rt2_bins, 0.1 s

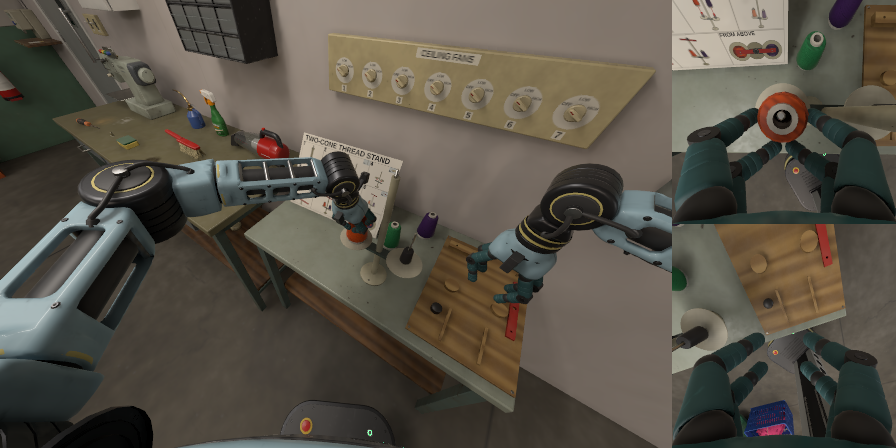R 376 -287 267, 0 0 -100, -77 -64 0, 39, tips 19 -27 131, 19 28 131, -19 27 131, -19 -27 131. L 559 -13 219, 32 -19 -93, -50 -87 0, 44, tips 19 29 131, 19 -31 131, -19 -10 126, -19 9 126. Base. Camera 133 5 675, 68 6 -73, 8 -100 0

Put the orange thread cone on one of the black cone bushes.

0 128 128 128 128 128 128 167 128 128 128 128 128 128 128 128 128 128 128 128 128 128 128 128 128 128 187 128 128 128 128 128 128 128 128 128 128 128 128 128 128 128
